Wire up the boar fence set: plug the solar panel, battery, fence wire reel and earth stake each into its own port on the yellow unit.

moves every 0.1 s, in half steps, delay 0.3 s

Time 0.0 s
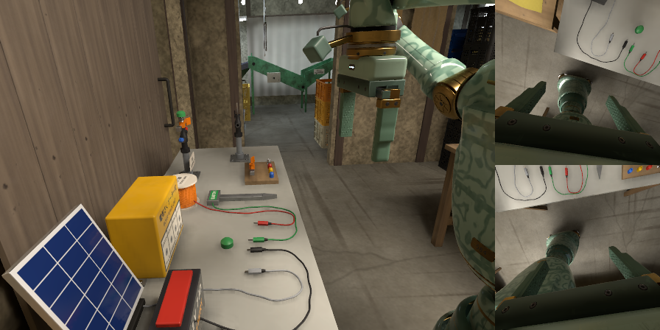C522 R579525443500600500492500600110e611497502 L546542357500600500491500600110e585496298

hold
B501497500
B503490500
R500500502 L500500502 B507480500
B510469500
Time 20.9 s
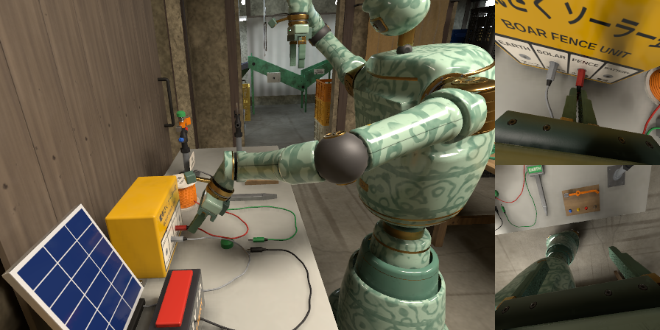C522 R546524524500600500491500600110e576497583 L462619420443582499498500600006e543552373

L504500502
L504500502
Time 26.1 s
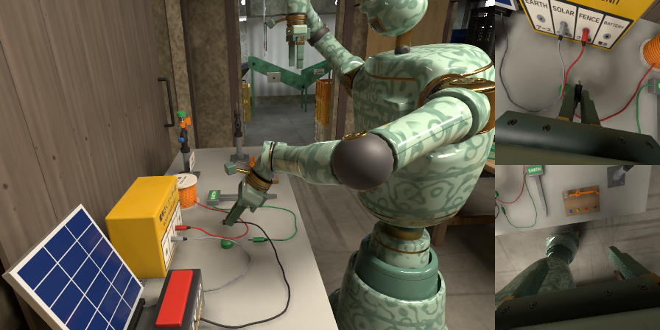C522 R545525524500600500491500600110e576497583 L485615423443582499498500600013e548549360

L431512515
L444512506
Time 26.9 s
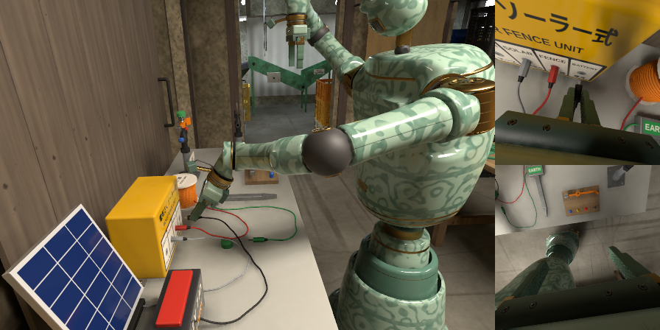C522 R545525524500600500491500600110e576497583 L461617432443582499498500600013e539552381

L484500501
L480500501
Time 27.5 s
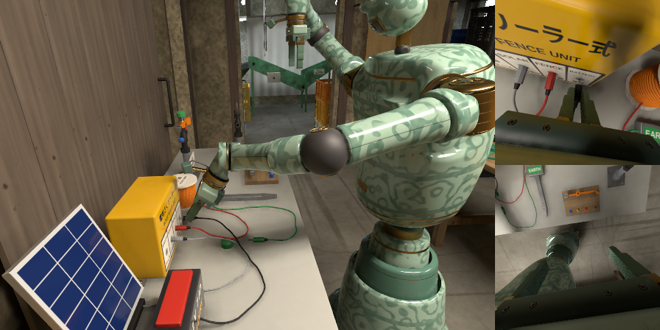C522 R545525524500600500491500600110e576497583 L457617432443582499499500600013e539552384

L470500497
hold
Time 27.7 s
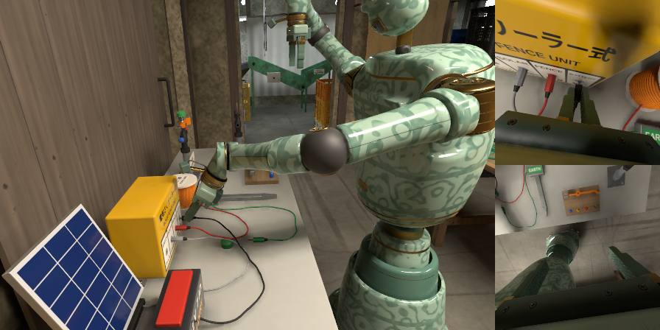C522 R545524524500600500491500600110e576497583 L457617432443582499499500600013e539553385

hold
hold
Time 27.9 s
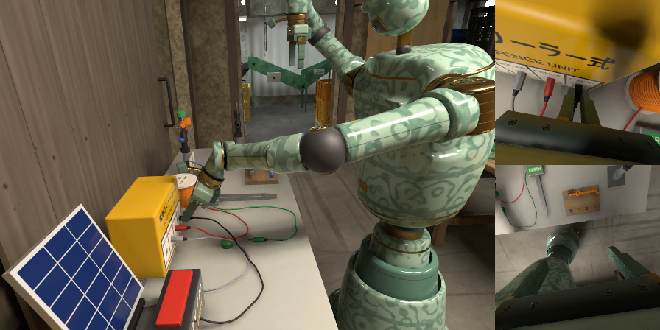C522 R545524524500600500491500600110e576497583 L455617432444583499499500600013e539553387

L488500498
L496500498
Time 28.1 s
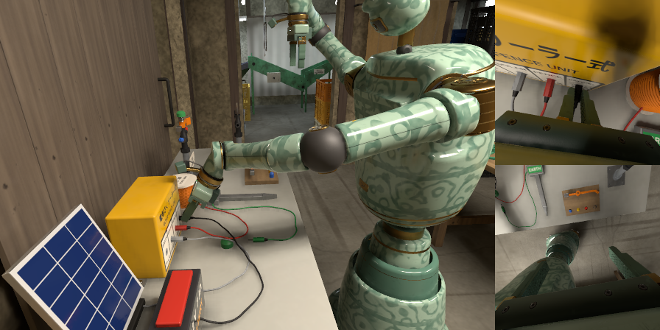C522 R546524524500600500491500600110e576497583 L455617432445583499499500600013e538553388

L502500500
L504500500
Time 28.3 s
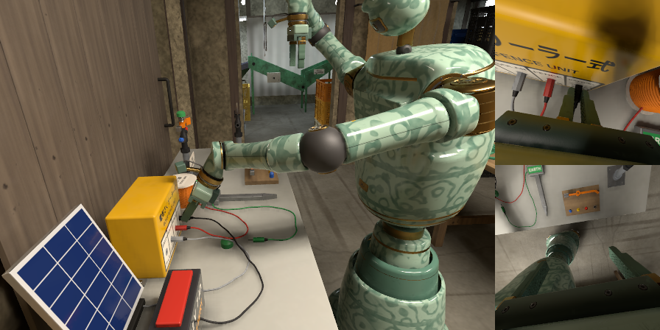C522 R546524524500600500491500600110e576497583 L455617432445583499499500600013e538553388

L504500502
hold
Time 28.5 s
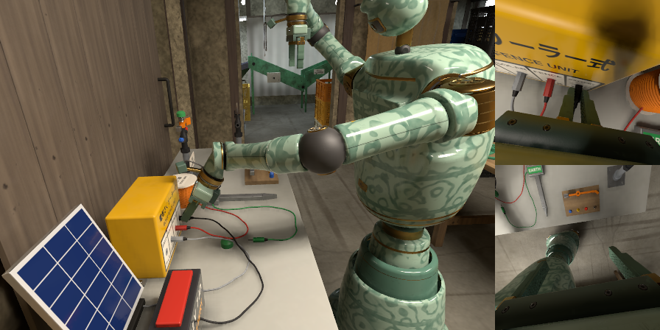C522 R545525524500600500491500600110e576497583 L455617432444583499499500600013e538553386

hold
hold
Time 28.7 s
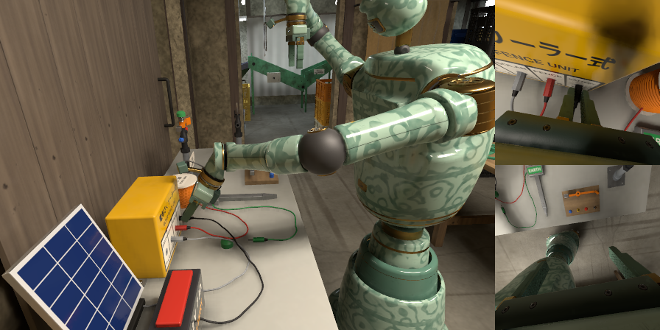C522 R545525524500600500491500600110e576497583 L455617432443582499499500600013e538553386

L502500500500500500521
hold
hold
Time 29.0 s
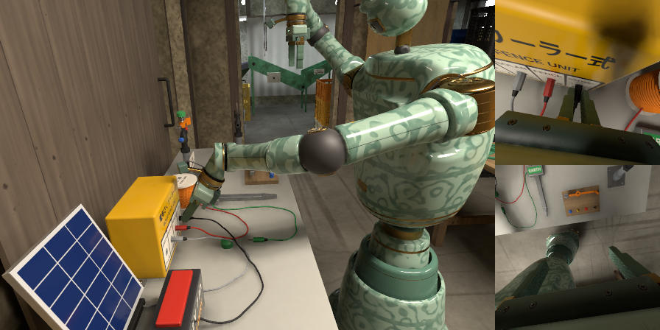C522 R545525524500600500491500600110e576497583 L455617432443582499498500600013e539553386

hold
L502496500
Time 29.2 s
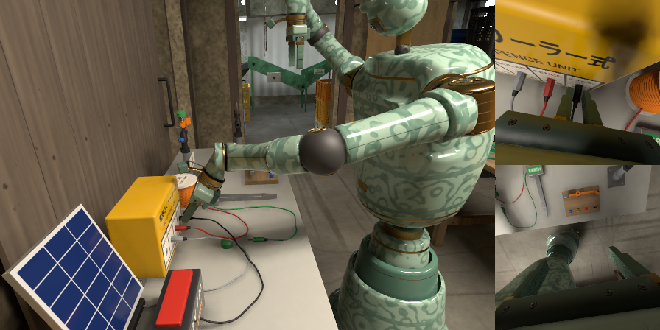C522 R545525524500600500491500600110e576497583 L455617432443582499498500600032e539553386

L512484500e498484490
L524470499
L544466494
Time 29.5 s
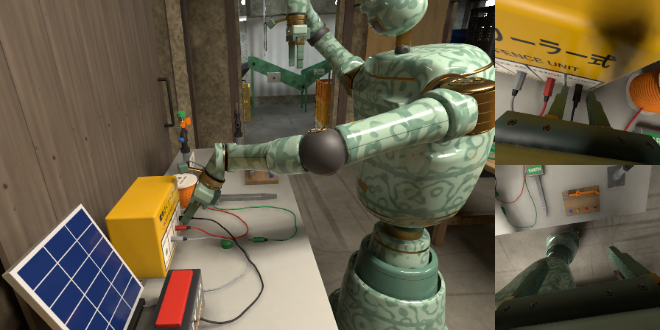C522 R545525524500600500491500600110e576497583 L455617432443582499498500600034e539553386

L562474489
L579492481
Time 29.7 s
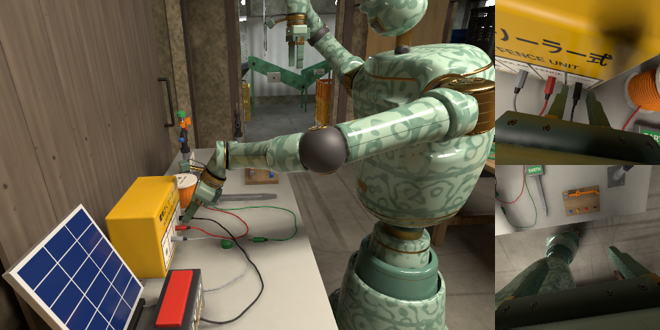C522 R545525524500600500491500600110e576497583 L457615432443582499498500600034e539552385

L591508476
L599516474e527498437
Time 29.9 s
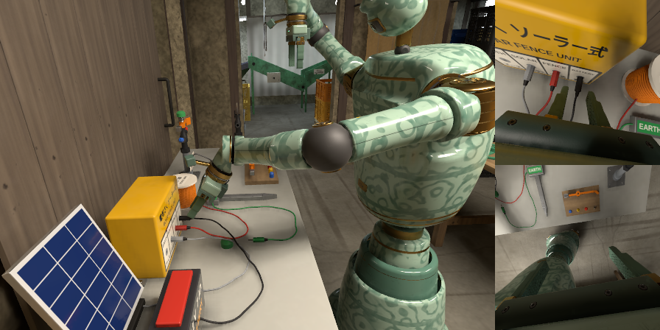C522 R545525524500600500491500600110e576497583 L462612431442582499498500600034e539549380

L601516472500502498500e530498441
L601516472e532504445
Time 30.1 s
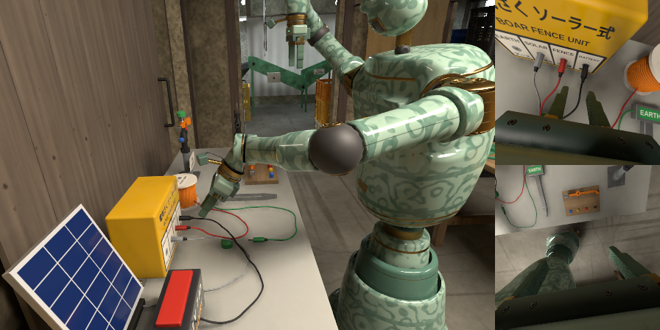C522 R545525524500600500491500600110e576497583 L471611429442582499498500600034e541548373

L597516472e532508451
L593518474e530510459
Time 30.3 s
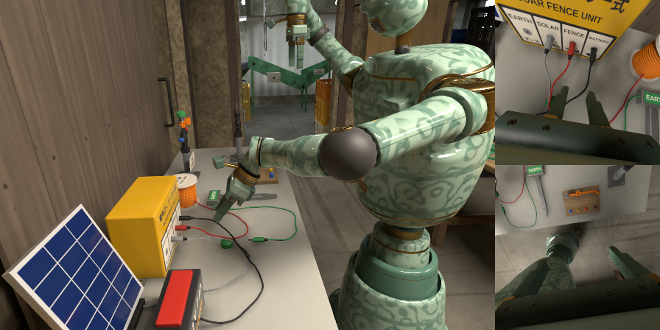C522 R545525524500600500491500600110e576497583 L482613426442582500499500600034e544548366

L583514479
L563510483
